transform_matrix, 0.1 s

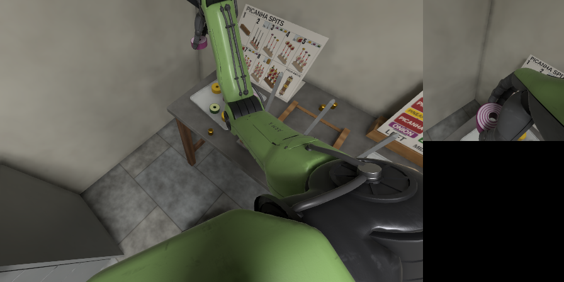R 685 -227 341, 19 27 -94, 79 -61 -2, 47, tips 15 15 125, 24 77 126, 6 78 125, -10 42 59. Base. Camera 112 -26 712, 45 -20 -87, -40 -92 0
matrix: 0.584 0.790 0.186 0.685 0.742 -0.612 0.274 -0.227 0.330 -0.022 -0.944 0.341; gripper: 0.047; thumb: 0.015 0.015 0.125; index: 0.024 0.077 0.126; middle: 0.006 0.078 0.125; ring: -0.010 0.042 0.059
base: 0.000 0.000 0.000

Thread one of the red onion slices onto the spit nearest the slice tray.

matrix: 0.585 0.790 0.187 0.684 0.741 -0.613 0.272 -0.227 0.329 -0.021 -0.944 0.342; gripper: 0.032; thumb: 0.015 0.017 0.125; index: 0.023 0.075 0.126; middle: 0.007 0.078 0.125; ring: -0.010 0.041 0.061
base: -0.016 0.000 -0.044
